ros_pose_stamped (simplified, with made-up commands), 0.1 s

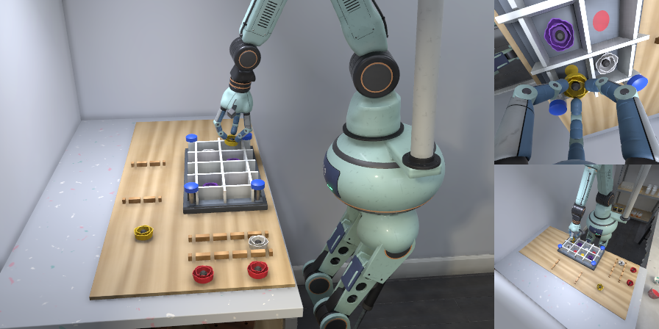R 353 -96 100, 14 -14 -98, 69 -70 19, 28, tips 0 -22 146, 19 11 146, -19 10 146. Base. Camera 453 1255 685, -9 -89 -45, -99 11 0
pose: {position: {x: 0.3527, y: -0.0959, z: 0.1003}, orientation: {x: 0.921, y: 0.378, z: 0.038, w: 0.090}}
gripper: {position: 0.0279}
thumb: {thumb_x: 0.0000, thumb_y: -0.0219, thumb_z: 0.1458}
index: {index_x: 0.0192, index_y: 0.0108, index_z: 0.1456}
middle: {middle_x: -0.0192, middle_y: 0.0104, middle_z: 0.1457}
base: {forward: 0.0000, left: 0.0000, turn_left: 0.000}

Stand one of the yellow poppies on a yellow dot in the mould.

pose: {position: {x: 0.3514, y: -0.0938, z: 0.0984}, orientation: {x: 0.921, y: 0.378, z: 0.039, w: 0.088}}
gripper: {position: 0.0130}
thumb: {thumb_x: 0.0000, thumb_y: -0.0206, thumb_z: 0.1453}
index: {index_x: 0.0159, index_y: 0.0091, index_z: 0.1444}
middle: {middle_x: -0.0157, middle_y: 0.0089, middle_z: 0.1445}
base: {forward: 0.0000, left: 0.0002, turn_left: 0.000}
